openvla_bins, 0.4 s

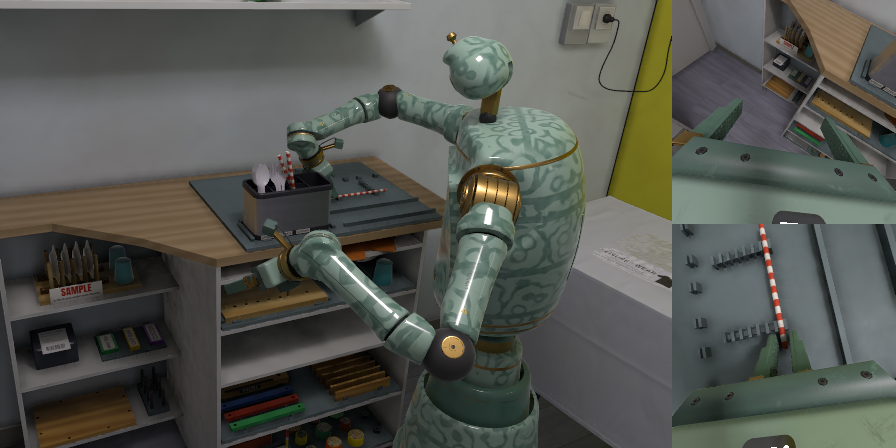R -12 -92 1965, 40 70 60, 47 40 -79, 17. L -171 110 1380, -68 26 69, 62 -30 73, 110. Base. Camera 782, 7 -91 -42

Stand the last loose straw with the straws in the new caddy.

127 134 131 128 128 128 39 128 128 128 128 128 128 255 128 128 128
